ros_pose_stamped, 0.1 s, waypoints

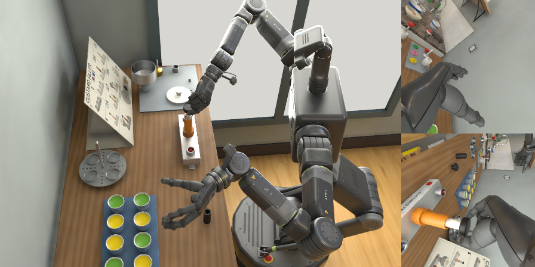R 483 -6 185, 72 16 -68, -21 98 1, 23, tips 15 20 124, 15 71 125, 7 45 63, -10 43 56, -22 42 51. L 476 559 399, 98 19 2, 19 -98 3, 96, tips 15 12 123, 21 -106 124, 4 -106 125, -13 -107 122, -28 -104 102. Base. Camera 342 1149 1302, 6 -68 -73, -99 -10 1
right_pose: {position: {x: 0.4827, y: -0.0057, z: 0.1849}, orientation: {x: -0.095, y: 0.910, z: 0.045, w: 0.401}}
right_gripper: {position: 0.0229}
right_thumb: {thumb_x: 0.0152, thumb_y: 0.0199, thumb_z: 0.1244}
right_index: {index_x: 0.0149, index_y: 0.0709, index_z: 0.1251}
right_middle: {middle_x: 0.0066, middle_y: 0.0447, middle_z: 0.0629}
right_ring: {ring_x: -0.0102, ring_y: 0.0427, ring_z: 0.0560}
right_little: {little_x: -0.0219, little_y: 0.0419, little_z: 0.0508}
left_pose: {position: {x: 0.4755, y: 0.5592, z: 0.3995}, orientation: {x: -0.696, y: -0.075, z: -0.712, w: 0.057}}
left_gripper: {position: 0.0960}
left_thumb: {thumb_x: 0.0151, thumb_y: 0.0120, thumb_z: 0.1231}
left_index: {index_x: 0.0211, index_y: -0.1057, index_z: 0.1242}
left_middle: {middle_x: 0.0040, middle_y: -0.1062, middle_z: 0.1253}
left_ring: {ring_x: -0.0125, ring_y: -0.1069, ring_z: 0.1215}
left_little: {little_x: -0.0281, little_y: -0.1044, little_z: 0.1022}
base: {forward: 0.0000, left: 0.0000, turn_left: 0.000}

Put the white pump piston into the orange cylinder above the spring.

right_pose: {position: {x: 0.4827, y: -0.0060, z: 0.1851}, orientation: {x: -0.097, y: 0.909, z: 0.048, w: 0.402}}
right_gripper: {position: 0.0274}
right_thumb: {thumb_x: 0.0151, thumb_y: 0.0173, thumb_z: 0.1243}
right_index: {index_x: 0.0148, index_y: 0.0737, index_z: 0.1251}
right_middle: {middle_x: 0.0066, middle_y: 0.0448, middle_z: 0.0629}
right_ring: {ring_x: -0.0104, ring_y: 0.0430, ring_z: 0.0560}
right_little: {little_x: -0.0212, little_y: 0.0408, little_z: 0.0519}
left_pose: {position: {x: 0.4755, y: 0.5596, z: 0.3993}, orientation: {x: -0.695, y: -0.077, z: -0.713, w: 0.055}}
left_thumb: {thumb_x: 0.0150, thumb_y: 0.0119, thumb_z: 0.1231}
base: {forward: -0.0003, left: 0.0003, turn_left: 0.000}
